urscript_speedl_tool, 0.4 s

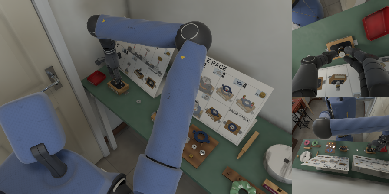R -217 843 876, 1 100 1, -40 0 92, 22, tips 0 -23 176, 15 21 178, -15 21 178. Base. Camera 930, -5 76 65, 100 6 0

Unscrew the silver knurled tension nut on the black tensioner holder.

speedl(in_tool([0.003, 0.001, 0.000, 0.01, 0.00, 1.32]), a=5)
rq_move(219)
set_thumb([0.000, 0.000, 0.000])
set_index([0.000, 0.000, 0.000])
set_middle([0.000, 0.000, 0.000])
set_base([0.000, 0.000, 0.000])
